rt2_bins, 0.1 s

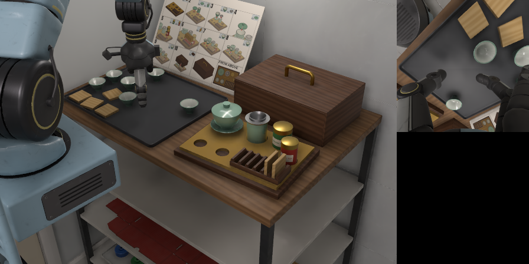R 592 386 78, 1 2 -100, 59 80 2, 66, tips 0 -50 175, 30 125 157, 0 39 168, -30 125 157. Base. Camera -198 -745 838, 56 62 -56, 73 -68 -3

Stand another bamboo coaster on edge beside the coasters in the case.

0 123 133 128 128 128 138 158 128 128 131 128 127 128 128 125 128 128 128 128 128 128 128
